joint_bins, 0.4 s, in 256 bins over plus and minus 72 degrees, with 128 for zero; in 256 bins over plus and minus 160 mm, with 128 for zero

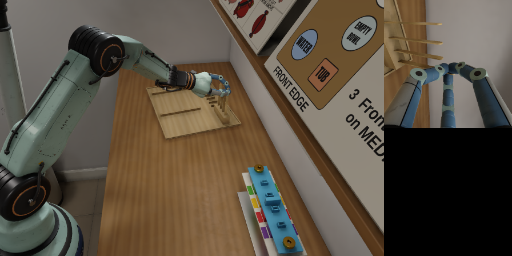R joints -49 37 89 67 -42 -22, 576 460 156, 91 16 -38, 41 -43 80, 0, tips 0 -6 146, 6 4 146, -9 6 147. Torso joints 227. Base. Camera 320 -516 756, 10 78 -62, 99 -12 0

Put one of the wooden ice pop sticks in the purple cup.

132 111 139 132 131 121 0 128 128 128 128 128 128 128 128 128 128 128 128 128
